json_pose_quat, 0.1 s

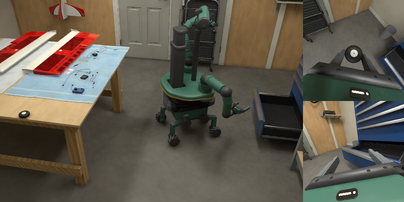R 404 -332 281, 92 39 -7, 39 -92 7, 110. L 470 495 715, 54 17 -82, 31 -95 1, 62. Base. Camera -1069 -2214 1805, 24 80 -55, 96 -29 0
{"right": {"position": [0.404, -0.332, 0.281], "rotation": [0.111, -0.712, -0.172, -0.672], "gripper": 0.110}, "left": {"position": [0.470, 0.495, 0.715], "rotation": [0.042, -0.943, -0.151, -0.293], "gripper": 0.062}, "base": [0.000, 0.000, 0.000]}

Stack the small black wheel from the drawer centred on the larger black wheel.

{"right": {"position": [0.404, -0.333, 0.281], "rotation": [0.111, -0.711, -0.172, -0.673]}, "left": {"position": [0.470, 0.495, 0.716], "rotation": [0.044, -0.943, -0.151, -0.293], "gripper": 0.052}, "base": [-0.051, -0.034, 0.123]}
